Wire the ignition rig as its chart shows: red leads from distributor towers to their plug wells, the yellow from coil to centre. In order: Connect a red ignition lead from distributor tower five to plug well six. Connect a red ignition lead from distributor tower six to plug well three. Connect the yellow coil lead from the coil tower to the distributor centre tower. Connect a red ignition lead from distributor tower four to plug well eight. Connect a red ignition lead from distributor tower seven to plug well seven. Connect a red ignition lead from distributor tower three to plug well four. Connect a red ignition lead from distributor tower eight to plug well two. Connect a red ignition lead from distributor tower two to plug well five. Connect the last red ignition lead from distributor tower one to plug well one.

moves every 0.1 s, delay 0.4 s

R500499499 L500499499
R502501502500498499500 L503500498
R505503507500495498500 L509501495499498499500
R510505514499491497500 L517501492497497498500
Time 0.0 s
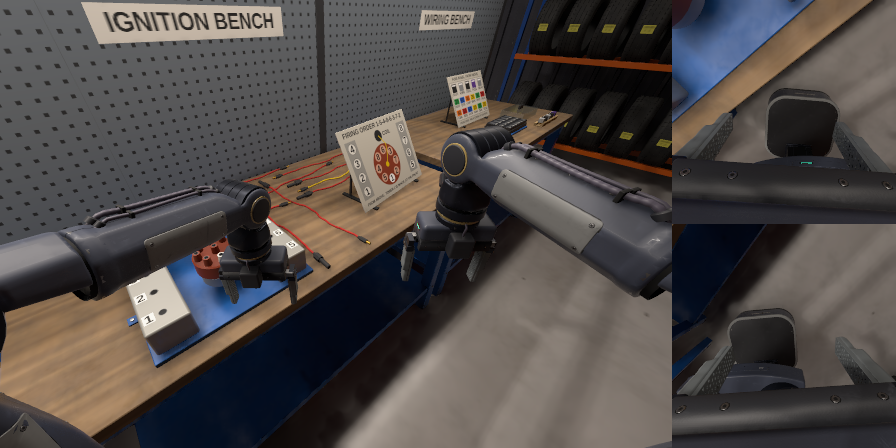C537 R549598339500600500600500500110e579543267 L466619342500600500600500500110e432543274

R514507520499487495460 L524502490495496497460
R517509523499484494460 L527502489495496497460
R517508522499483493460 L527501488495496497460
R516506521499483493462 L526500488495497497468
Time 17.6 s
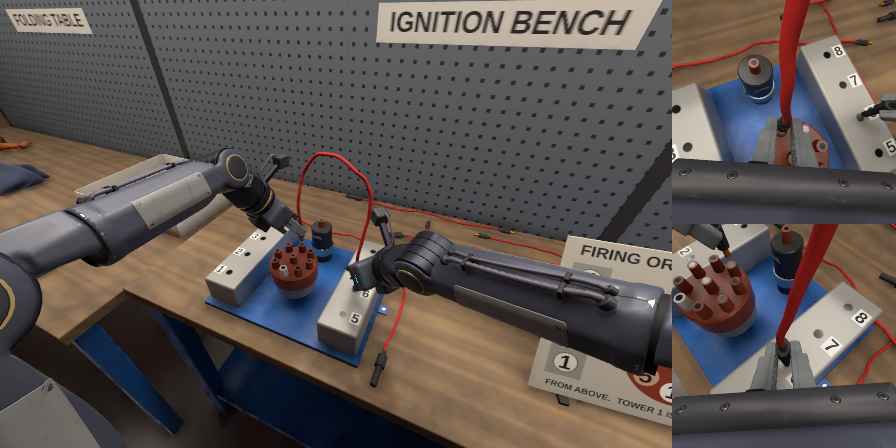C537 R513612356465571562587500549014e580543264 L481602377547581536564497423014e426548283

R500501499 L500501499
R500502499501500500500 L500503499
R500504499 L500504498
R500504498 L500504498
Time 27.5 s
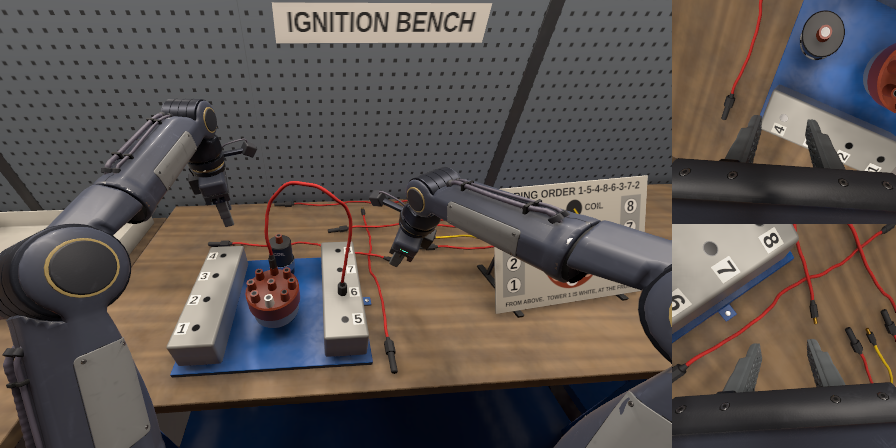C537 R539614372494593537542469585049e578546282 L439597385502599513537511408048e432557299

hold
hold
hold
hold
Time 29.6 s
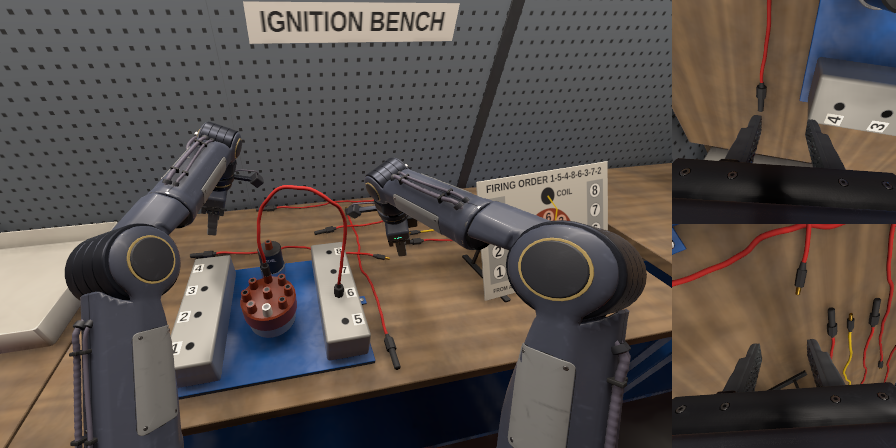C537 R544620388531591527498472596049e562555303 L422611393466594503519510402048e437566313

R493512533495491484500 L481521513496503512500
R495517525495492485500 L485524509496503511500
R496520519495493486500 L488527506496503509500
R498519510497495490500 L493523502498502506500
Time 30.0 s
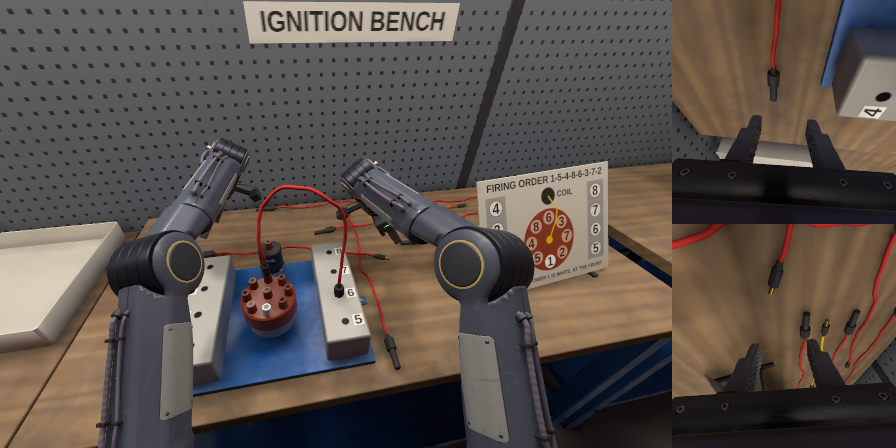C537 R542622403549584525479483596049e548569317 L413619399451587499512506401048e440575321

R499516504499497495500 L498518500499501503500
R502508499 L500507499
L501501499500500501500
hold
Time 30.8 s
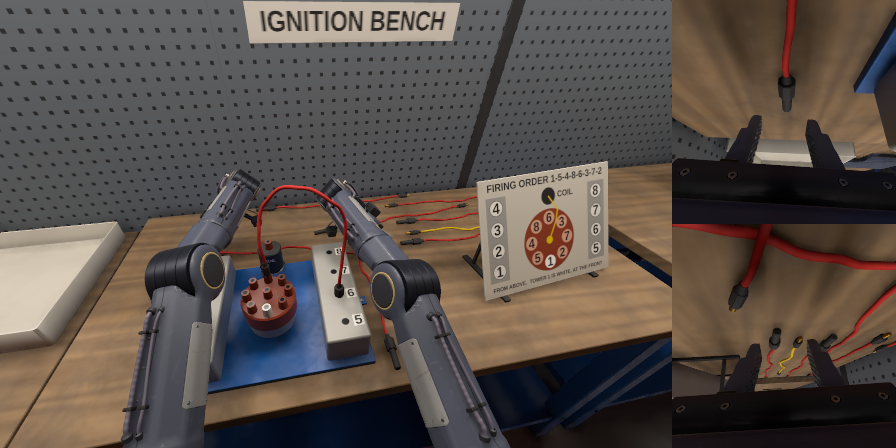C537 R539634415566571526463500593049e531593328 L405634404436577496506500400048e443586327

hold
R501499497
R502499497
L501498498
hold
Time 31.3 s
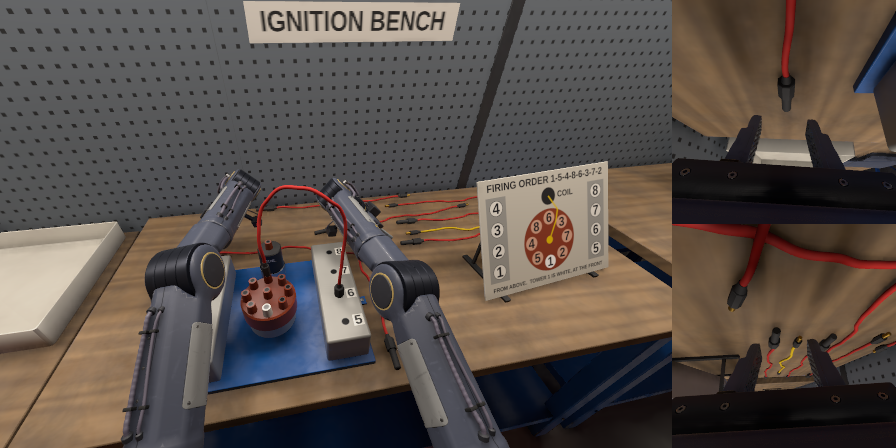C537 R539634416566571526463500593049e531594328 L405634404436576496506500400048e443586327

hold
hold
R500500492500503502500
R498500485499505504500
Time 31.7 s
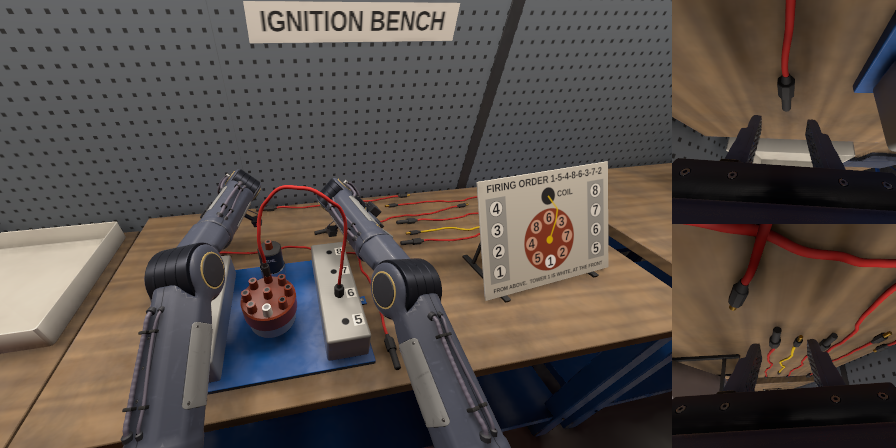C537 R540634415566571526463500593049e531593327 L405634404436576496506500400048e443586327

R497499477498509507500
R496500472497511509500
R497500475498510508500
R497499481498507506500
R499499489499504504500
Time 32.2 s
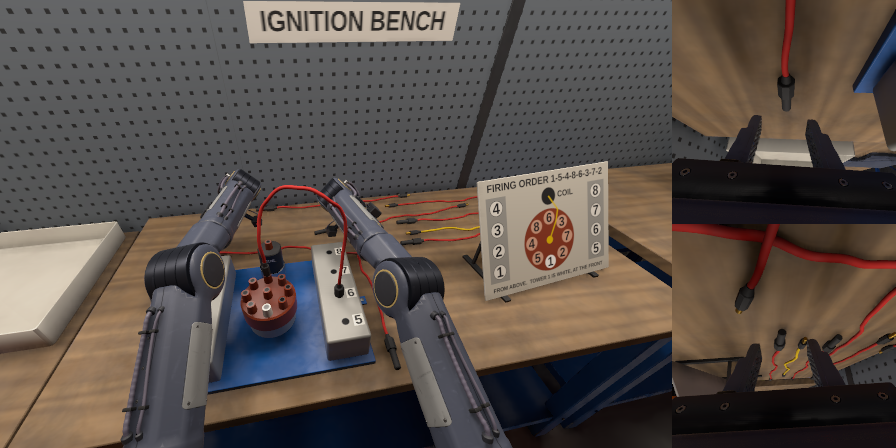C537 R539634413565573523467500594049e532590327 L405634404436576496506500400048e443585327

hold
R501500498
hold
hold
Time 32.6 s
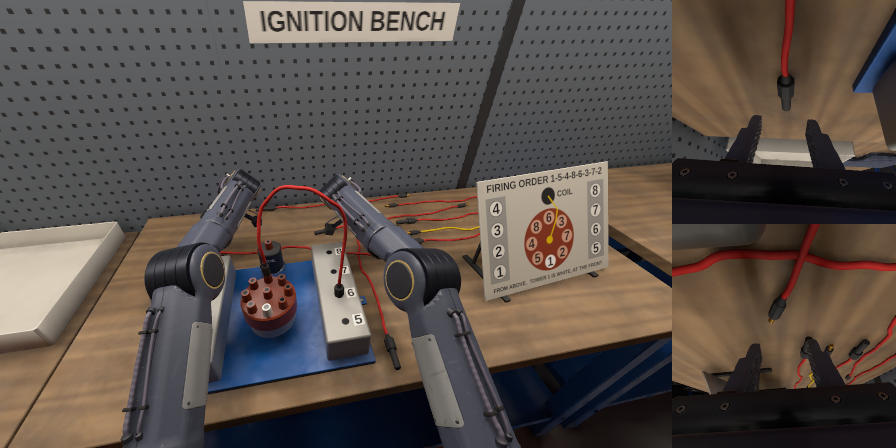C537 R537634404559580512480500598049e536584325 L405634404436576496506500400048e443585327

hold
hold
R500500499
R500500500
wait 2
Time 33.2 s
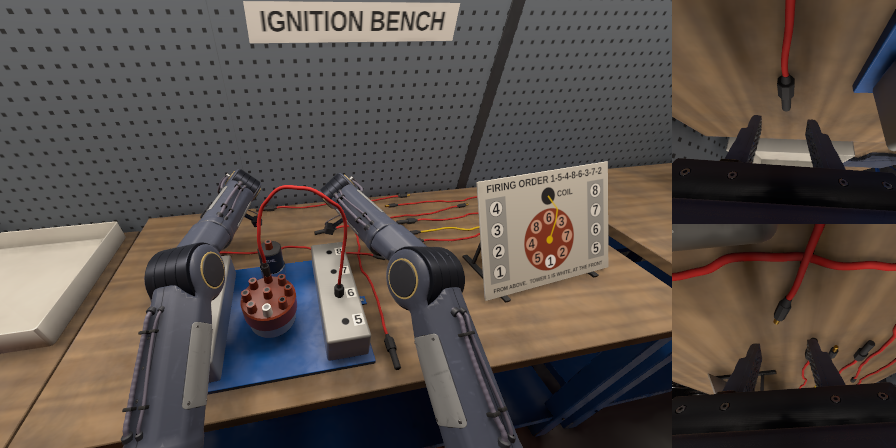C537 R537634403558581512481500598049e537583324 L405634404436576496506500400048e443585327

hold
R501505499500500500494 L501505499500500500494
R500511499 L501511499500501500500
R500517499 L501517499
R500519499 L501519499500501500500
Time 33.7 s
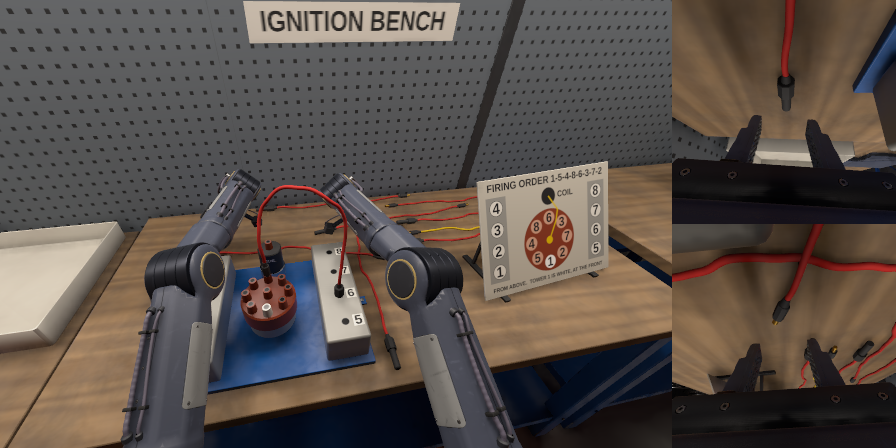C537 R537634403558581512481500598049e536584325 L405634404436576496506500400048e443585327

R500520499 L501520499
R500518499 L501518499
R500513498 L501512498
R501507499 L501506498
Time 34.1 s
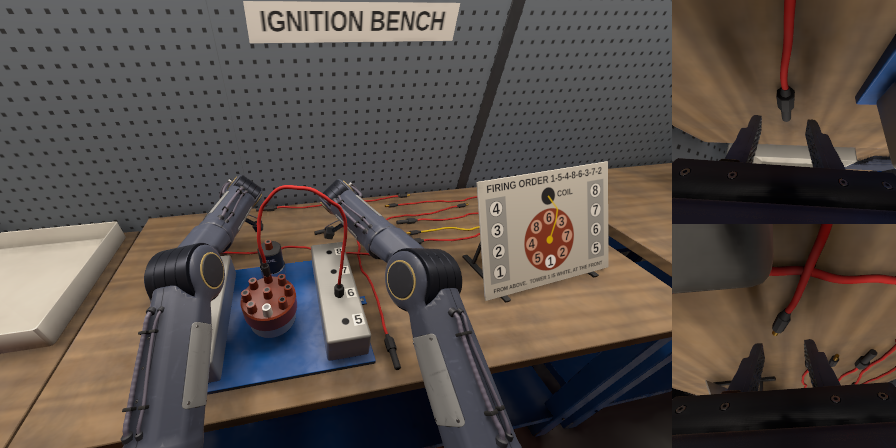C537 R537639403558581511481500598043e537585325 L405639404436576497505500400046e443586327

R501502499 L500502499
R501500499 L500500499
hold
R501499498500499500460 L501498498501500500460
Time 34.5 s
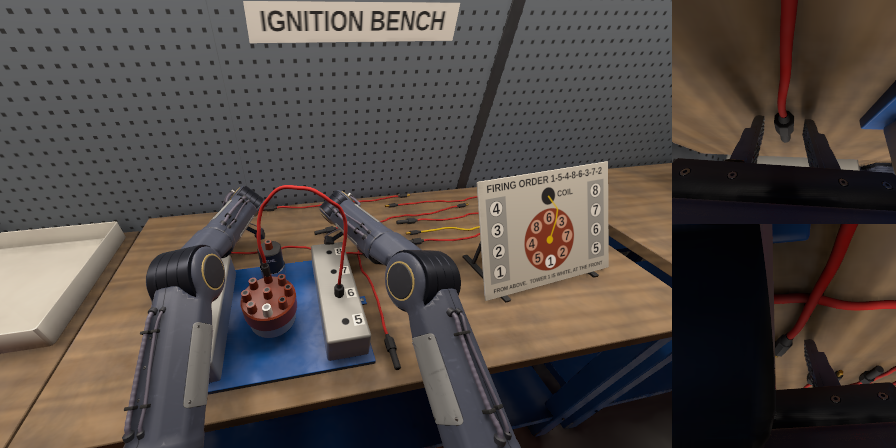C537 R537646403558581511481500598043e537586326 L405646404436576497504500400042e442587328

R501499498500499500460 L501499498501500500460
R500499499500500500460 L501499499500500500460
hold
R500500499500500500460 L500499499500500500468
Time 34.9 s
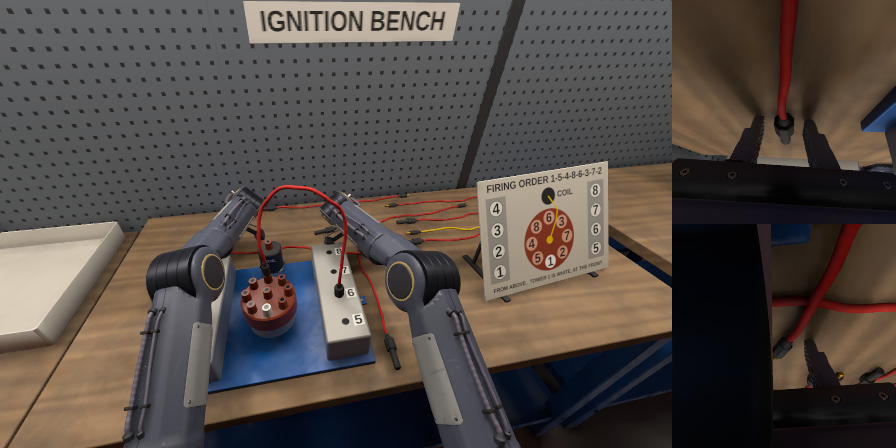C537 R537647403558581511481500598043e537587326 L405646404436577497504500400042e442588328

hold
hold
hold
hold
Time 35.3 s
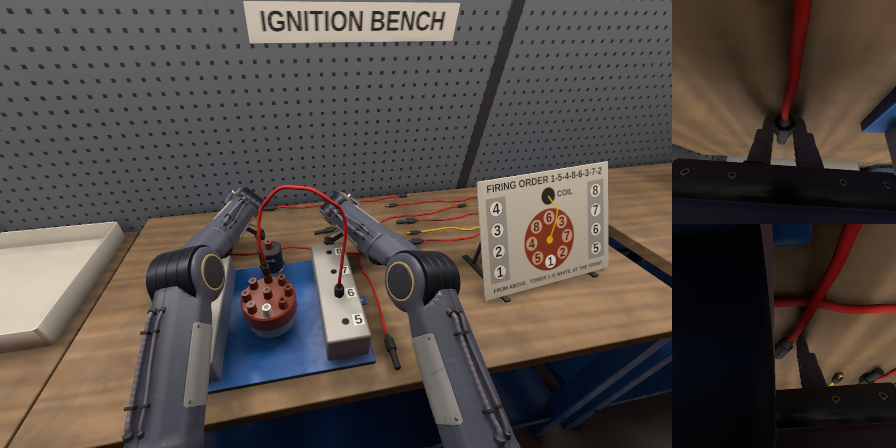C537 R537647403558581511480500598020e537587326 L405646404436577497504500400019e442588328

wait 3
R501492499 L501492499
R501484499 L501484498
R503471499502502502500 L503472497501499498500
R505462499503504505500 L505465495503496496500
R510454500505506509500 L510461491506493492500
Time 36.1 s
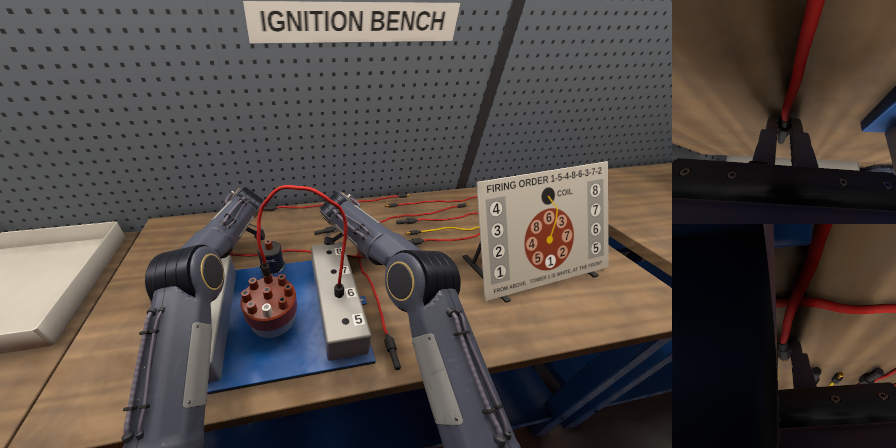C537 R537647403558581512480500598014e537587326 L405646404436577497505500400013e442587328

R515452500507508512500 L515463486508491490500
R517452498508509513500 L519466481509490488500
R516452495508510514500 L521469478509489488500
R510454490507510514500 L521473475509489487500
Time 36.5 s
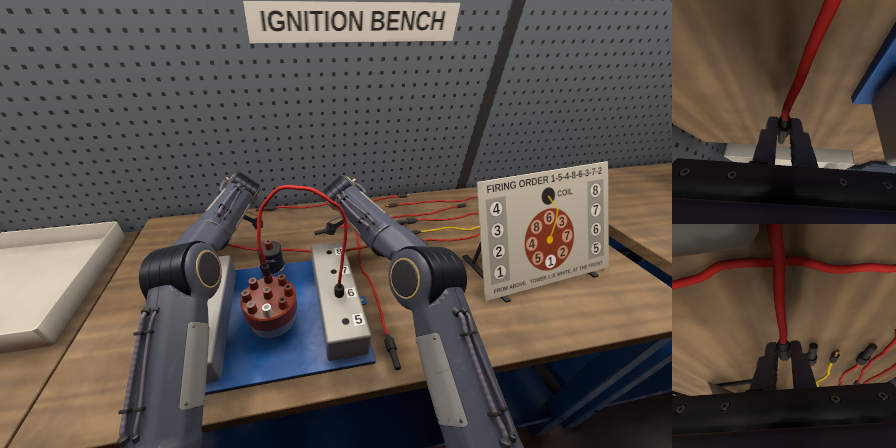C537 R538634403554583512484496599014e538583325 L407634403439579497508503400013e442584326

R503458485507509515500 L521478474510489487500
R494462478508509515500e525471478 L518481472510489487500
R486467472508509515500 L516485472510489487500
R479471468507508515500 L513489474510489487500
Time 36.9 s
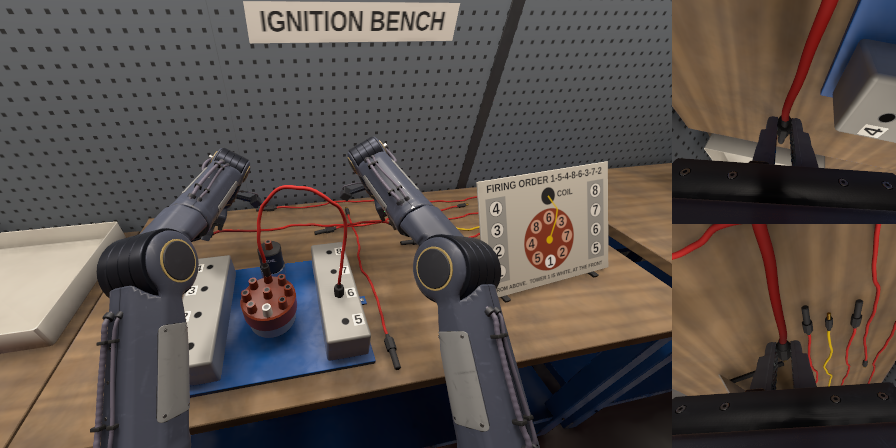C537 R544614403540591515499484599014e545575321 L414621396453588501524513404013e439571318

R474474464507508515500 L511491474510489487500
R473475460507508515500 L510493474510490487500
R475476457507508516500 L509494475511490488500
R481477455507509516500 L507495477511490488500
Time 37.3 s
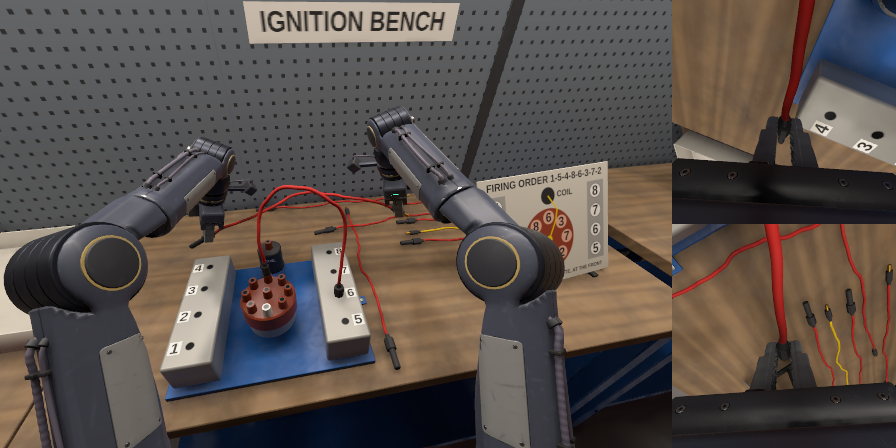C537 R539598392520596522518474595014e557559308 L422614384471595509544522413013e432556300

R486478455507508516500 L507495478510490488500
R492477453507508516500 L506495479511490487500
R499476454506508515500 L506494480511490487500
R503476454506508516500 L505494481511490487500
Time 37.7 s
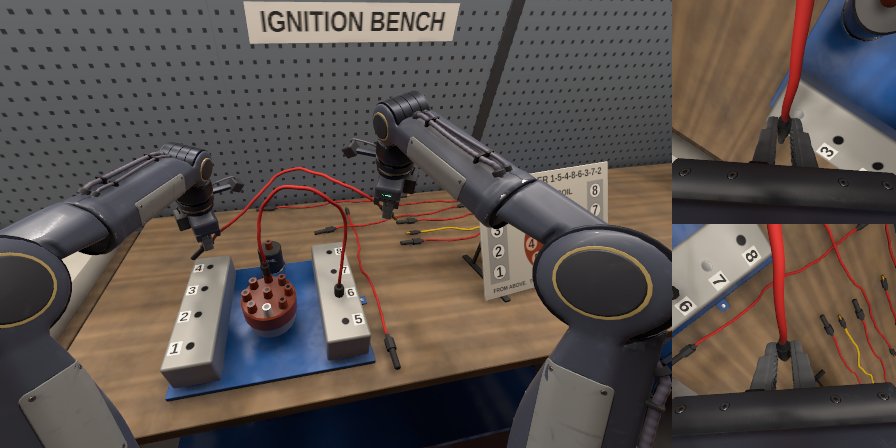C537 R530589378504595530533470590014e564550295 L426612375484597520558525423013e428549287

R504478457506507516500 L505493483510490488500
R501481460506507515500 L504493484511490488500
R496483464506508515500 L502492484511490488500
R484488470506507516500 L500492483511491488500
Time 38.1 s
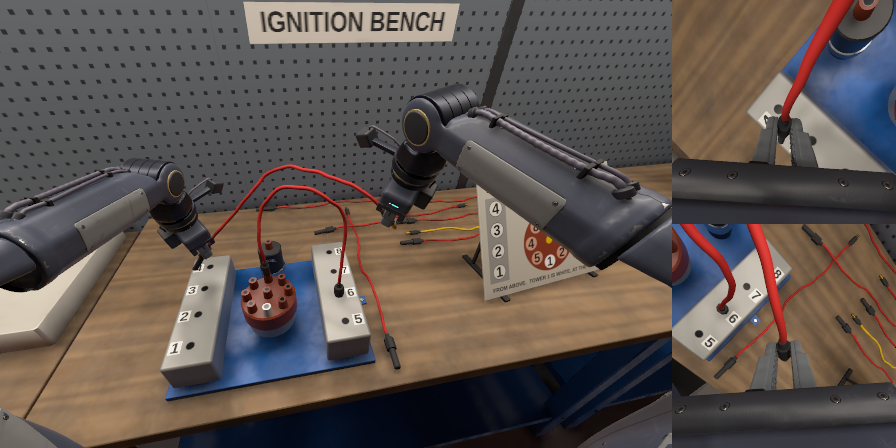C537 R528580359487591540550471581014e575543273 L428610367498594534573524437013e424545271

R473493476506507516500 L499491484511491488500
R460500484505507514500 L497491484510491488500
R451505492504506513500 L496491485509492489500
R446509498504505512500 L495493488508494491500
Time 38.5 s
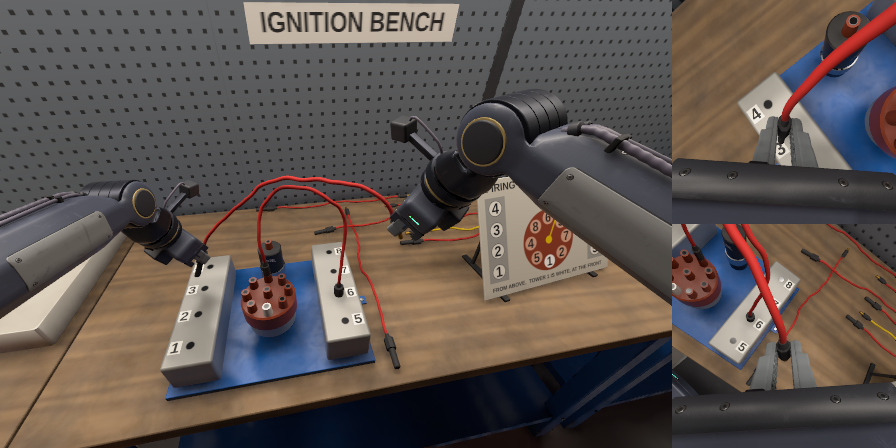C537 R527572343473582550565477573014e583543252 L429607361507587549585520452013e424543257

R446512503504504511500 L496496491507495492500
R446515506503504510500 L497499493507495492500
R448518509503504510500 L498501495507495493500
R454522512503503510500 L499506500507495493500
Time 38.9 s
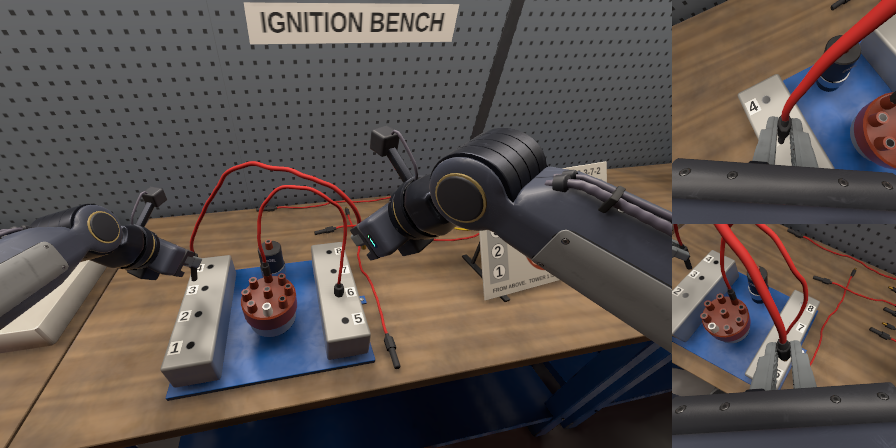C537 R510573338463572558575487565014e585543246 L428604355514577562593511465013e425543243

R462527514502503509500 L500510503506496494500
R472531516502502506500 L501512505504497496500
R481533517501501503500 L501511505
R488534517 L502509505
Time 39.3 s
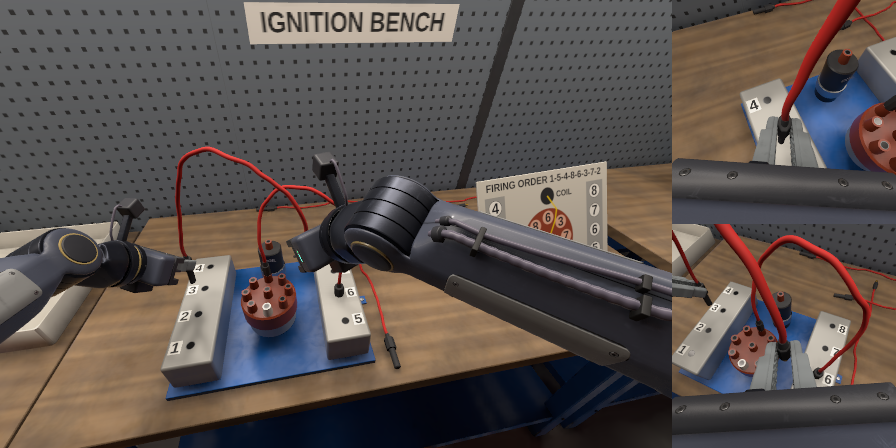C537 R488580340457564564580495560014e580542259 L427604352517569571596504473013e426543236

R490532516 L502508504500500500500
R493524512 L502506503
R495516507 L502503502
R498509503
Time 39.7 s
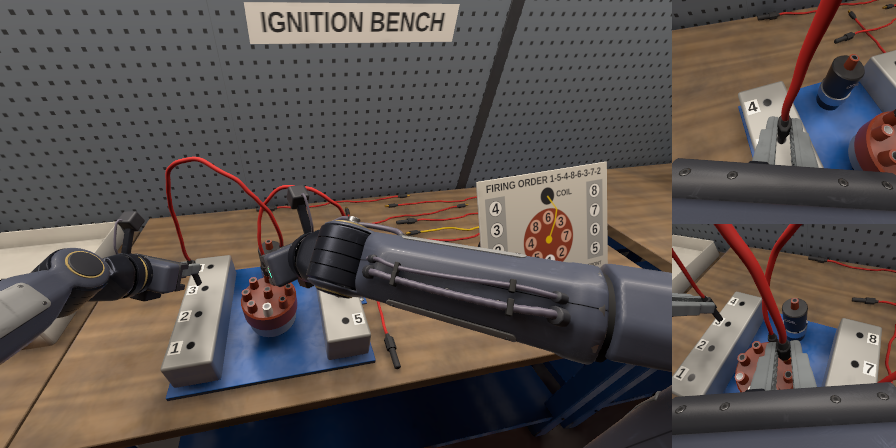C537 R477593347454560566582500558014e572542271 L427609355518565574597500476013e425543238

L501499499
hold
hold
hold
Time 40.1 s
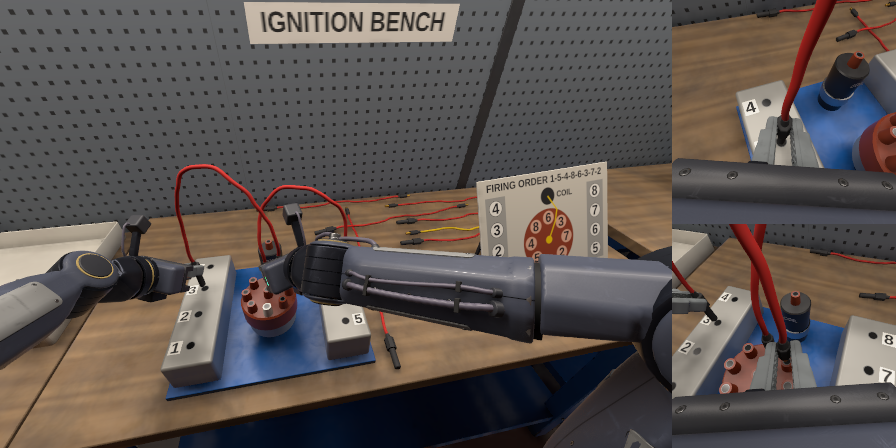C537 R473603352454560566582500558014e566542278 L427611356518565574597500476015e425543241

R501500499501500500500 L501501499
R501502499 L501503499500500499500
R501503499 L501504499
R502503500 L500504498
R502502500 L501504498
